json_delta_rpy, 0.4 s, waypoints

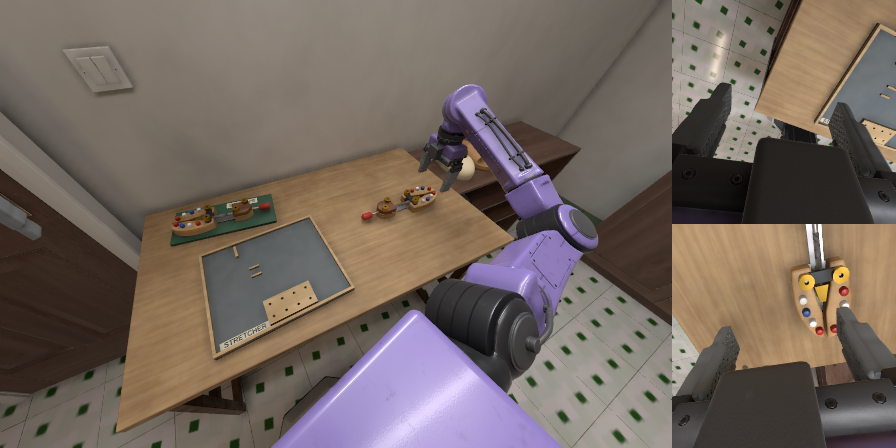R 357 -636 170, 1 0 -100, 96 -28 0, 94. L 600 240 317, 0 0 -100, 0 -100 0, 94. Base. Head -39 49. Camera 111 -49 594, 51 -42 -75, -63 -78 0

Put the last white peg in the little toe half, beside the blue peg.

{"right": {"position": {"x": -10.0, "y": 18.2, "z": 25.4}, "rotation": {"roll": -0.1, "pitch": 0.2, "yaw": 0.2}}, "left": {"position": {"x": -0.1, "y": -0.3, "z": -0.3}}, "base": {"forward": 0.0, "left": 0.1, "turn_left": 0.0}, "head": {"pan": 0.7, "tilt": -0.1}}
